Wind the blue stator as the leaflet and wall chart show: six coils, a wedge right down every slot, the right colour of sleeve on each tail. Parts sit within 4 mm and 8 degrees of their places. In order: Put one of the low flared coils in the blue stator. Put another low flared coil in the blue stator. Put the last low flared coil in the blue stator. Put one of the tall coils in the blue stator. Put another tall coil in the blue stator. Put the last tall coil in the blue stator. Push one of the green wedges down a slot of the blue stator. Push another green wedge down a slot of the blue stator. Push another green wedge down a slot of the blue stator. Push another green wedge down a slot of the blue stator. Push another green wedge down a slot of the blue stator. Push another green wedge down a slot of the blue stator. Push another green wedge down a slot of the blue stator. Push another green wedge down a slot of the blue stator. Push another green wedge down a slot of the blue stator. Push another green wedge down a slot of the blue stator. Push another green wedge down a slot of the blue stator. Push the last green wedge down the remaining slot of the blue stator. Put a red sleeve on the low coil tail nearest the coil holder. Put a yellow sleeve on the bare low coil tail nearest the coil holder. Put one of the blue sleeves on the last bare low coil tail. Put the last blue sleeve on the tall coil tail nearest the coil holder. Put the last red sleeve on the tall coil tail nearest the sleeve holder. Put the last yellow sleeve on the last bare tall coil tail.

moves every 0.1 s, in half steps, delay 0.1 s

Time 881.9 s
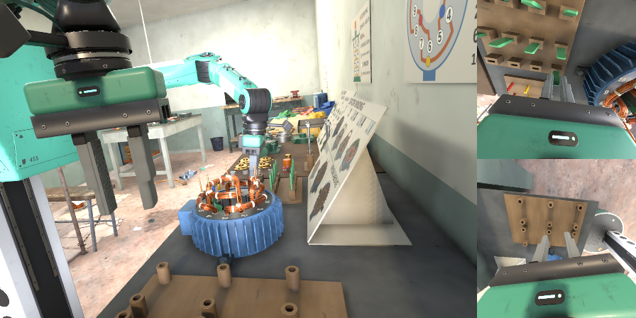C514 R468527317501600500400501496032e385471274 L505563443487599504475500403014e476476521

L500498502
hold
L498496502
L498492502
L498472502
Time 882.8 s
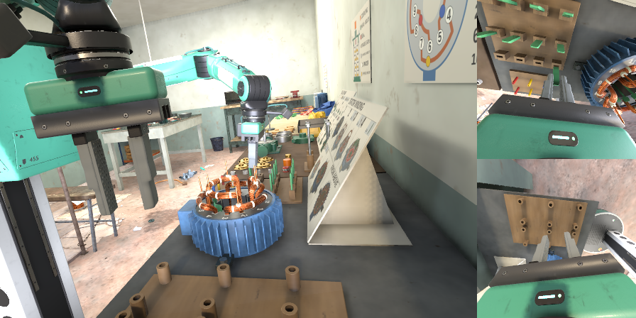C514 R468527317501600500400501496032e385471274 L505552443487599503474500403014e475470523

L466416439500520500500
L458432421502522502500
L455434416500522502500e512468429
L455432414500522500500e508466428
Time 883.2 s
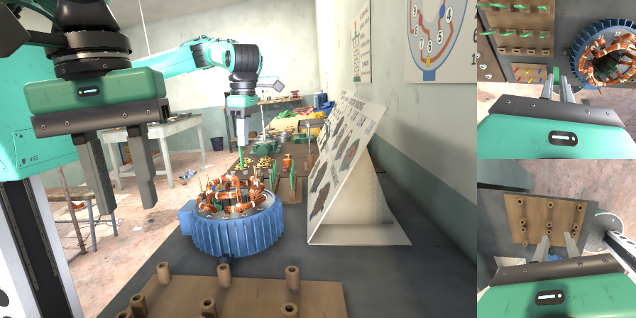C514 R468527317501600500400501496032e385471274 L499534431488599505461500408014e476461515

L456432419500520500500e506470428
L454440418498522500500e504474425
L454448418498524500500e501474420
L463488435500524500500
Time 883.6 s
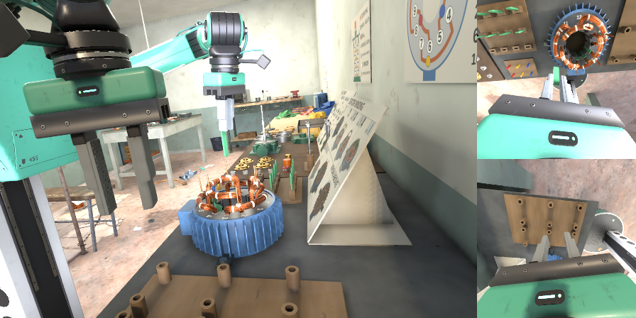C514 R468527317501600500400501496032e385471274 L490520413488599507447500415014e477454500

L476542460500524502500
L489582485498522502500
L498590500498516500500e513550487
L497574503498508500500e508536490
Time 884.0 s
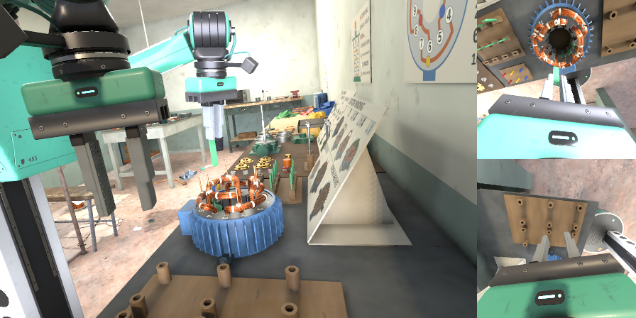C514 R468527317501600500400501496032e385471274 L485526403489599509433500426014e479458490

L495556503
L498538502
L500524502
L500514502
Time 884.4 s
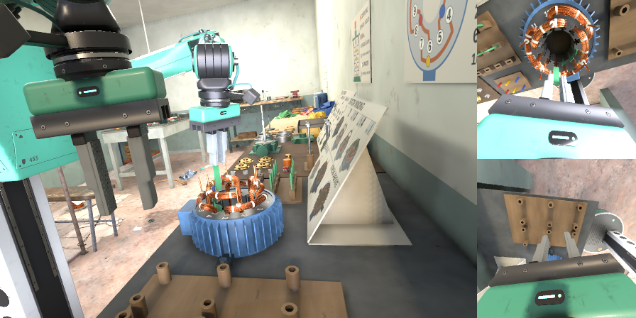C514 R468527317501600500400501496032e385471274 L484539403489599509430499428014e480464489

L499506504
L497502503
hold
hold
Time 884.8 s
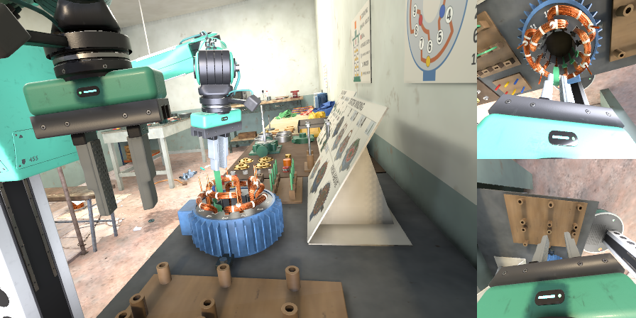C514 R468527317501600500400501496032e385471274 L485542403490599509430499428014e480465489

hold
L497506503
L495514503
L497518503
L500516502
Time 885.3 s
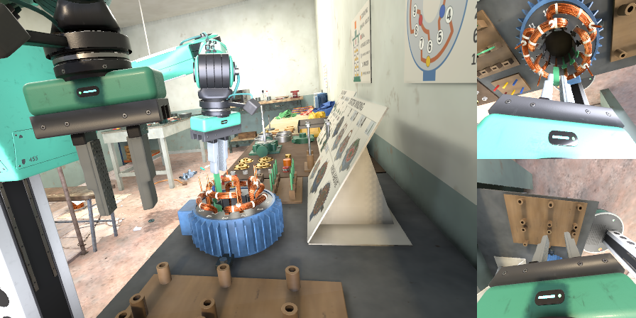C514 R468527317501600500400501496032e385471274 L484544403489599509430499428014e480466489

L500510502
hold
L497498503
hold
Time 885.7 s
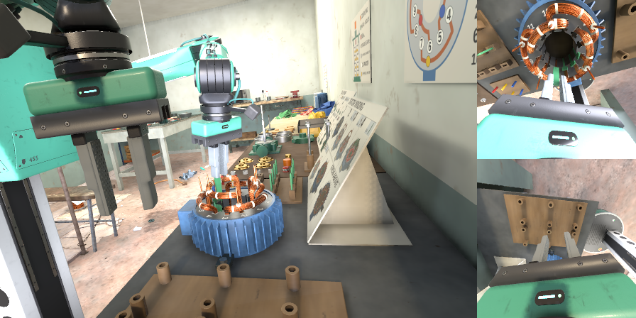C514 R468527317501600500400501496032e385471274 L484546403490599509430499428014e481468489

hold
hold
L498508502
L498522502
L498538502
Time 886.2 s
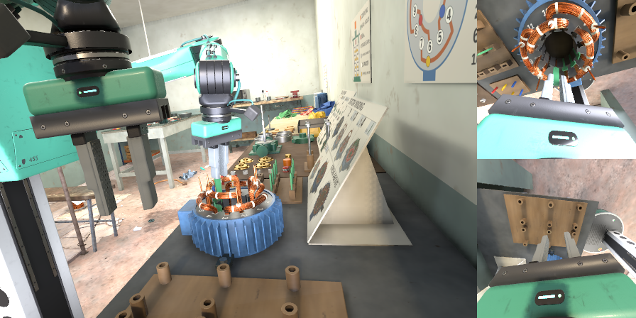C514 R468527317501600500400501496032e385471274 L484547403490599509430499428014e481468489

L497546503e503522488
L497540503e502518490
L498528502
L497516503
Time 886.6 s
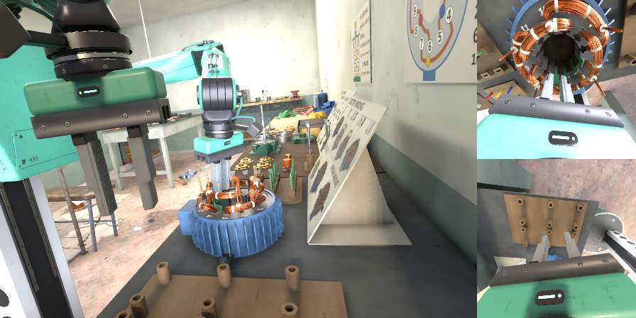C514 R468527317501600500400501496032e385471274 L484556403490599509430499428014e481472487

hold
hold
hold
L498498502500502500510
L498498502500502500507
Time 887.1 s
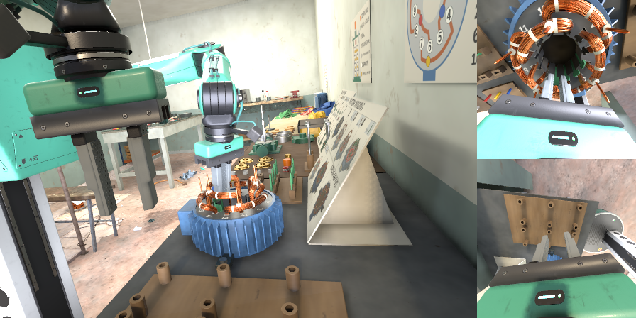C514 R468527317501600500400501496032e385471274 L484557403490599509430499428014e481473487

L498498502500500500500
hold
L500492502
L500480502
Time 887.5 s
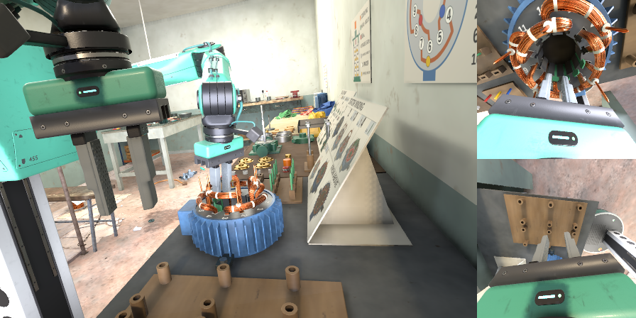C514 R468527317501600500400501496032e385471274 L484557403490599509430499429021e481473487

L502454500
L505422497
L507400495500496500500e492448498
L510390500500490500500
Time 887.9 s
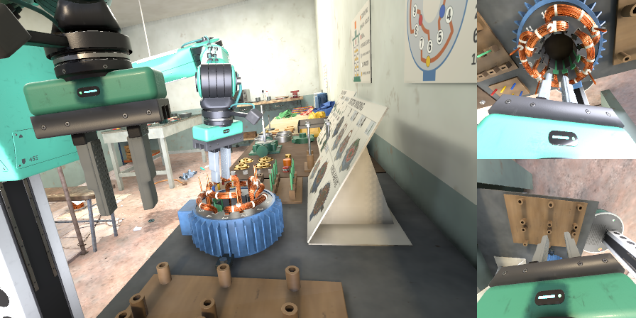C514 R468527317501600500400501496032e385471274 L485546403490599509430499428021e481469488

L520412521500486500500
L535456555500482500500
L547498584500482500500
L554520600502482500500e495512577
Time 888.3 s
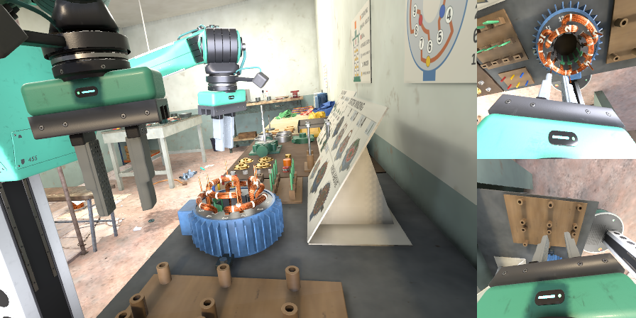C514 R468527317501600500400501496032e385471274 L491531409489599508438499421021e479460494

L553528602502484500500e492512574
L552528599500484500500e490516572
L550530597500484500500e489522569
L552530597500484498500e488524563
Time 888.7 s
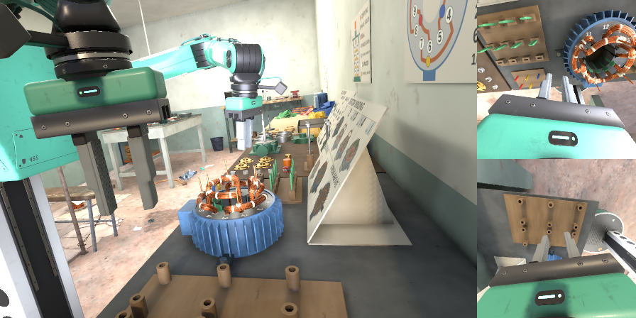C514 R468527317501600500400501496032e385471274 L502537430488599506448499414021e477463511

L552530599500484498500e485520560
L552530599500484500500
L554528600502484500500
L554530600502484500500
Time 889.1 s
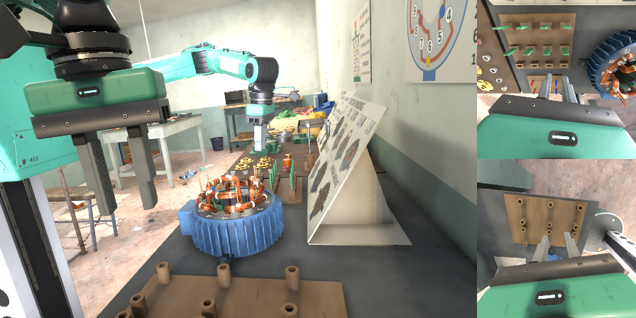C514 R468527317501600500400501496032e385471274 L514544450487599505459499409021e474467524

L552530597500484498500e485518540
L550530599500484498500e486514534
L546530588500484498500
L533538563500488500500
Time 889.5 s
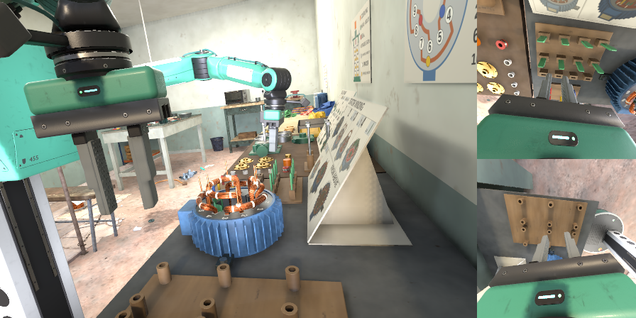C514 R468527317501600500400501496032e385471274 L526551473487599504471500404021e470472535

L519544537502492500500
L507544516
L500536502500498498500
L498524500
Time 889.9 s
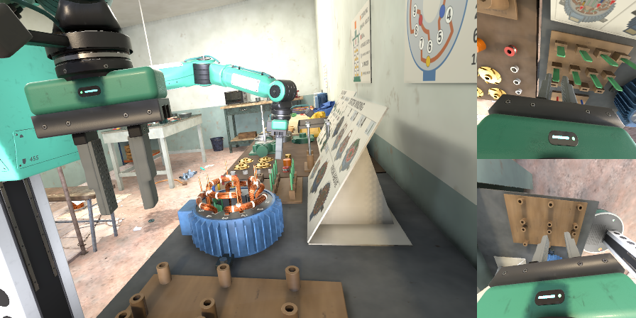C514 R468527317501600500400501496032e385471274 L529560478486599504475500403021e470476536

L496514499
hold
L498500500
hold
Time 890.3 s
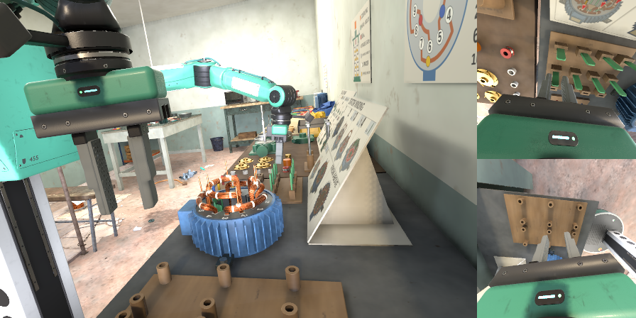C514 R468527317501600500400501496032e385471274 L529563477487599504475500403021e470478536

hold
L498498502
L495498503
hold
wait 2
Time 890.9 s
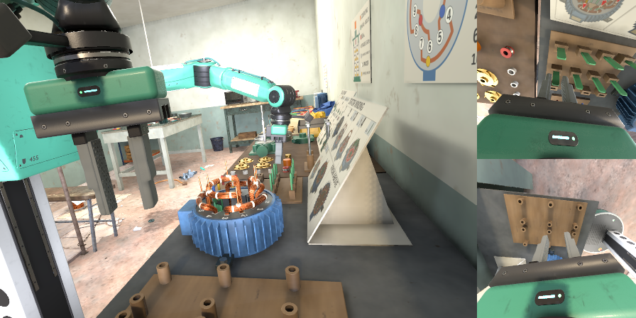C514 R468527317501600500400501496032e385471274 L529563478487599503475500403021e470478536

L498498502500500500479
hold
hold
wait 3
L500490500
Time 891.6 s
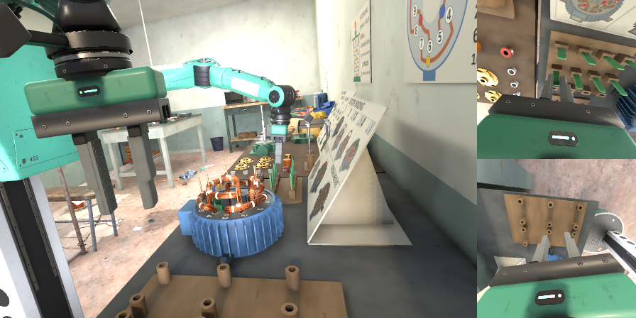C514 R468527317501600500400501496032e385471274 L529563478487599504475500403014e470478536

L500480500
L498456502e498476500
L498424502500502498500
L492402490500510500500
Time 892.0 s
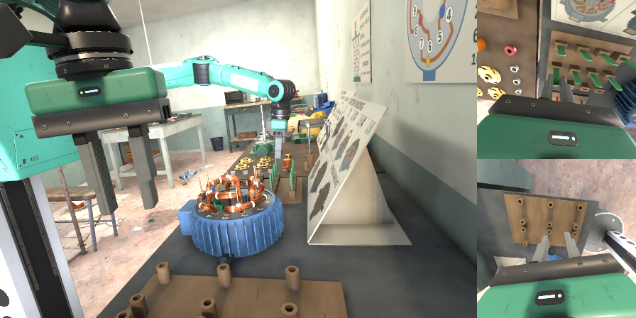C514 R468527317501600500400501496032e385471274 L529556478487599504475500403014e470476537

L480402469500518500500
L467416446500524500500e507462477
L457430425500526500500e512462466
L451438416500526502500e516466456
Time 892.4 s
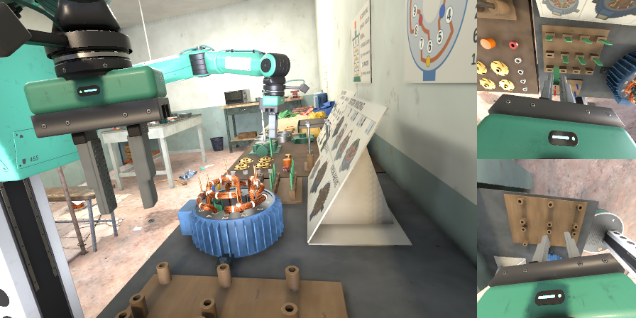C514 R468527318501600500400501496032e385471274 L524537470488599505462500408014e469467536

L448440411500524500500
L447440413500524500500
L449440413500524500500
L451440416500524502500e515468440
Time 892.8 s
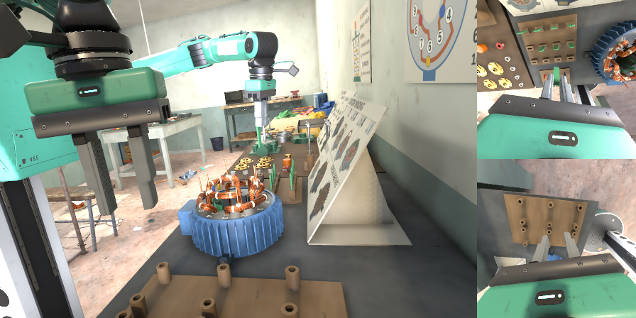C514 R468527317501600500400501496032e385471274 L513524449490599508444501417014e472459526

L449440413500526502500e512464437
L449440413500526500500
L449440415500524500500
L451440416500524500500
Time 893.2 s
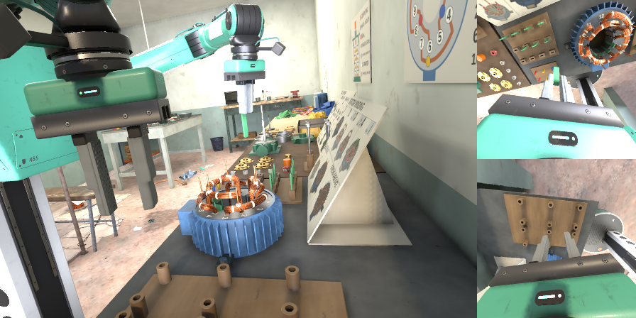C514 R468527317501600500400501496032e385471274 L504513433491599510431501427014e473453516

L451440416498526500500e504470425
L451454414498528500500e503474423
L451480417500532502500e505488421
L458520431500534502500
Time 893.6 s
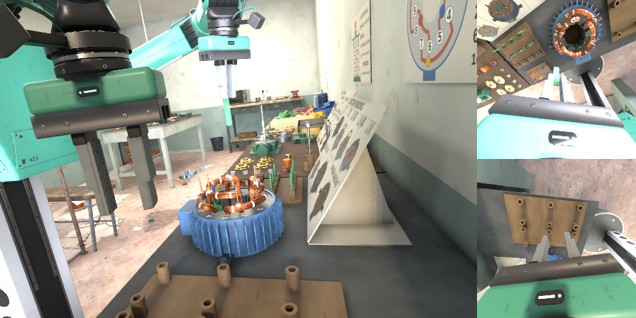C514 R468527317501600500400501496032e385471274 L493502414493599511419500442014e474447501

L473566457500534500500
L488600481498532500500
L495612497498528500500e519560488
L498608502498522500500e514552491
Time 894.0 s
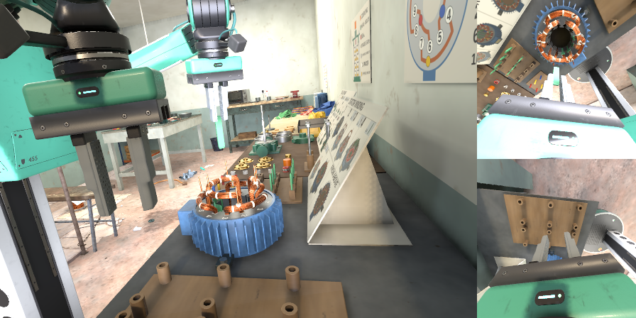C514 R468527317501600500400501496032e385471274 L489518406495599513407500463014e477453491

L498594502498516500500e512548490
L498574502500510500500e510542494
L497556503e507534495
L497538503e504520493
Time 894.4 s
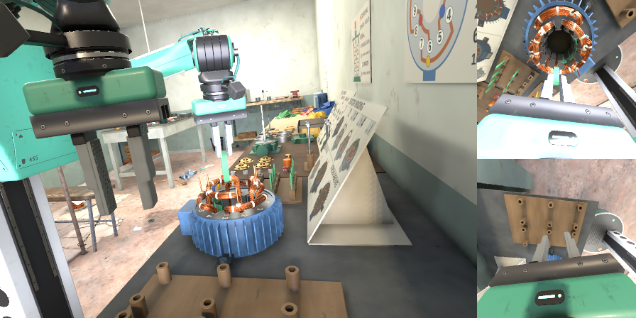C514 R468527317501600500400501496032e385471274 L489536405496599514404500473014e480462490

L499524504
L500514502
hold
L498502502
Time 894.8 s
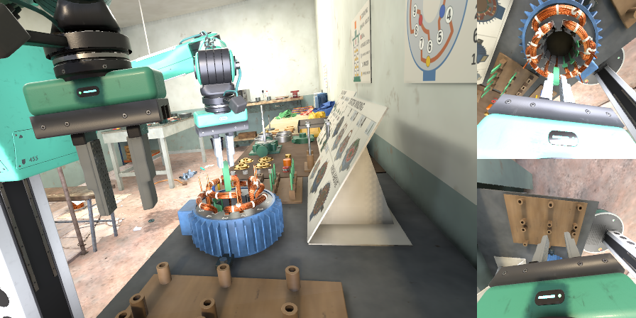C514 R468527317501600500400501496032e385471274 L489541406496599514404500473014e480465489

hold
L497498503
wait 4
L499498504
hold
hold
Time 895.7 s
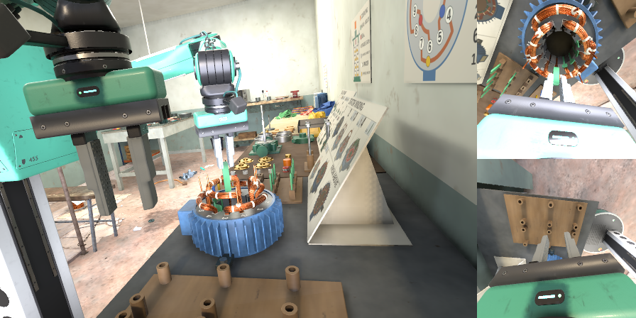C514 R468527317501600500400501496032e385471274 L489542406496599514404500473014e480465489

hold
L498502502
L498506502
hold
hold
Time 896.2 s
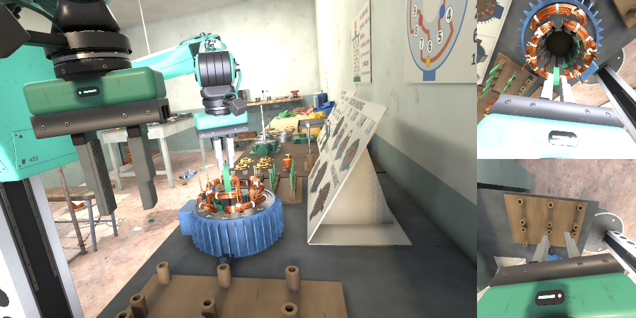C514 R468527317501600500400501496032e385471274 L489543406496599514404500473014e480466489

hold
L499504504
L499510504
L499516504
L499514504
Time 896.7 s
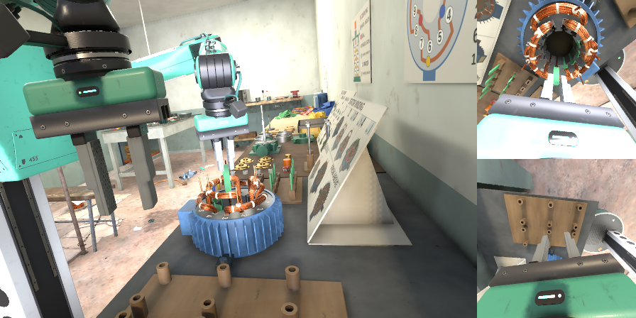C514 R468527317501600500400501496032e385471274 L489544406496599514404500473014e480467489

L497510503
hold
hold
hold
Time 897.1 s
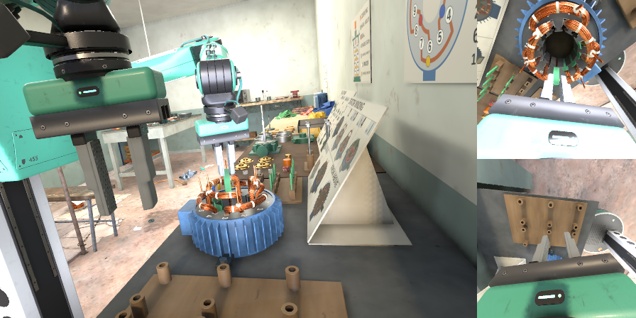C514 R468527317501600500400501496032e385471274 L489546406496599513404500473014e481468489

L498508502
L498520502
L497536503500502500500
L499544504
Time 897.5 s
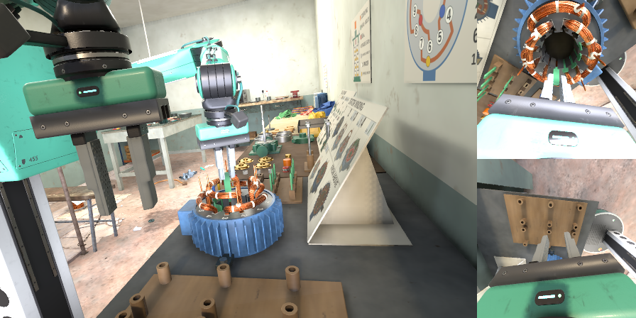C514 R468527317501600500400501496032e385471274 L488549406496599514404500473014e481469489

L500540502
L498528502498500500500e501514494
L498514502
hold
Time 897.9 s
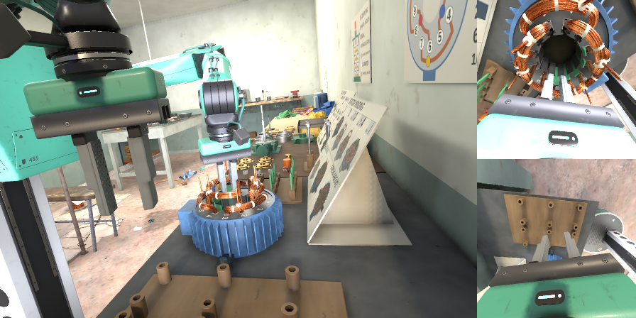C514 R468527317501600500400501496032e385471274 L489557406496599513403500474014e481474488

hold
hold
L499498504500500500510
L499498504500500500507
hold
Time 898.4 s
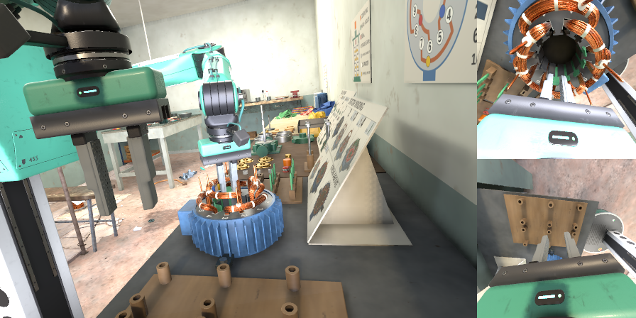C514 R468527317501600500400501496032e385471274 L489557406496599513403500474021e481474488

L498498502
L498492502
L498484500
L500460498
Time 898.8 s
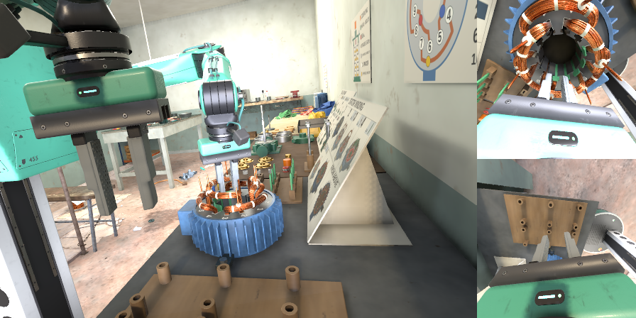C514 R468527317501600500400501496032e385471274 L488556406496599513403500474021e481474488

L501426494
L503400495500492498500e493450503
L503390495500480498500e490440500
L512410513500468500500
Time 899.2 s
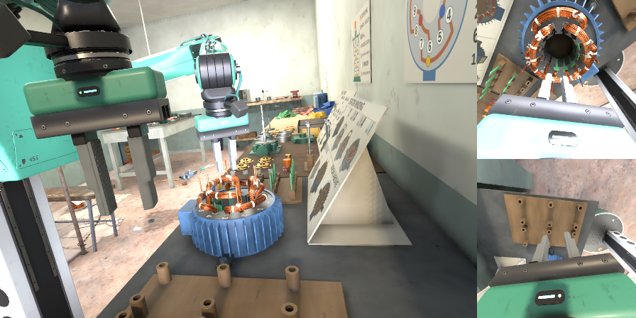C514 R468527317501600500400501496032e385471274 L489540405497599513405501470021e480467488

L526452542500462502500
L542494571500460502500
L550520589500462500500e497512569
L552532597500462500500e494514572
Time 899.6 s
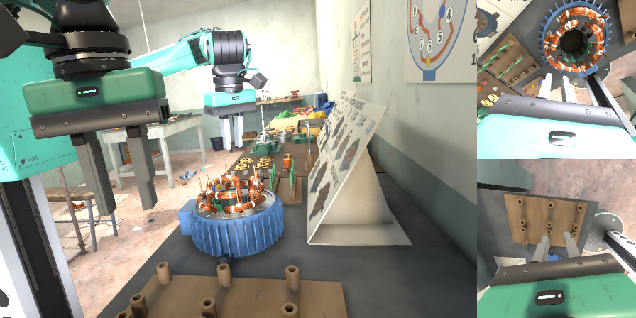C514 R468527317501600500400501496032e385471274 L496533414493599511416500446021e479461496

L550534597500462500500
L551536595500462500500
L553536596500462500500
L554536598500462500500e487520561
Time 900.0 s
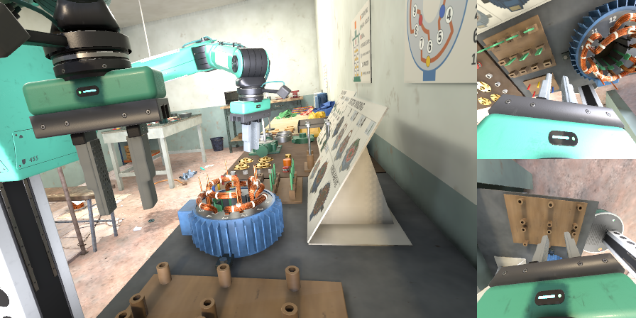C514 R468527317501600500400501496032e385471274 L507540434490599509434500425021e478465512

L553534596500462500500
L553534596502462500500
L552536597502462500500
L545538584500466498500e488520534
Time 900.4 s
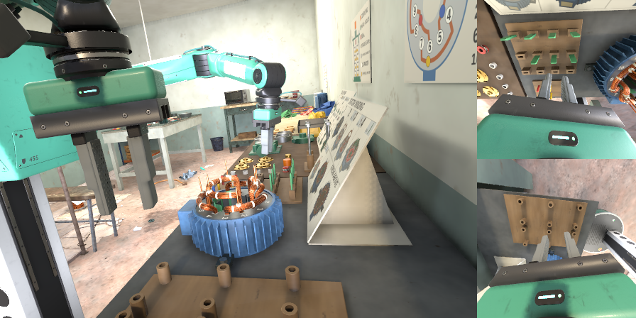C514 R468527317501600500400501496032e385471274 L519548454487599506458500409021e475470525

L534542561500472498500
L519544535500482498500
L507546516
L499536504500498500500
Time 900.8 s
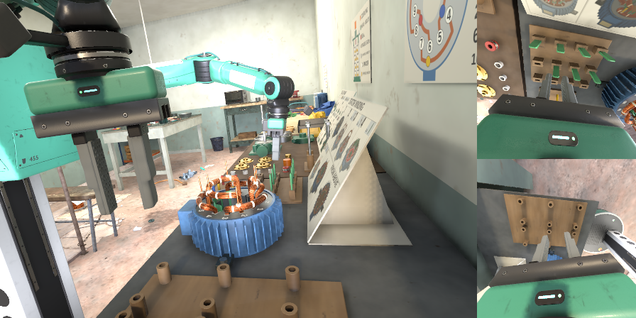C514 R468527317501600500400501496032e385471274 L525557465487599503474500403021e473474530

L498524500
L498512500
L498506500
hold
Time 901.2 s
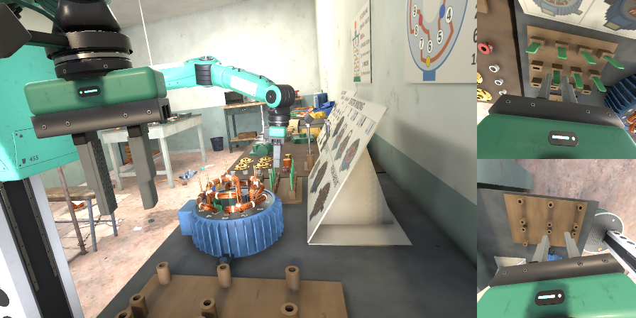C514 R468527317501600500400501496032e385471274 L525562465487599503475500403021e473478530

hold
L498498502
hold
hold
L498498502500500500479
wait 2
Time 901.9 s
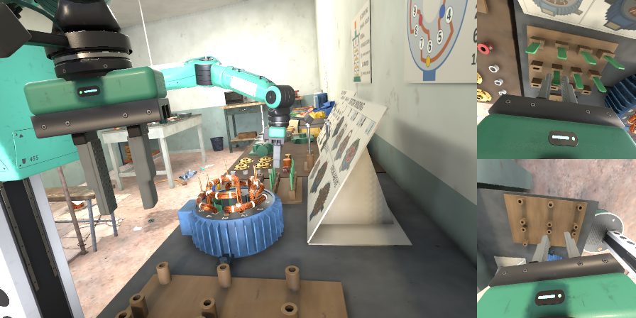C514 R468527317501600500400501496032e385471274 L525562465487599503475500403015e473478530

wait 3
L498494500
L498486500
L498462500
L498428500500502500500e495466503
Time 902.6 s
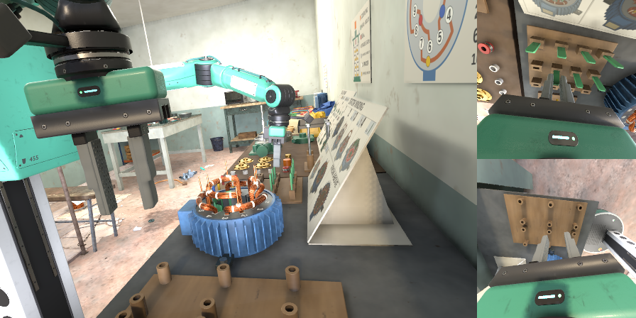C514 R468527317501600500400501496032e385471274 L525561465487599503475500403014e473477530

L498408500500512500500e496456499
L498406500500526500500e494456499
L492418490500536500500
L485434476500540500500
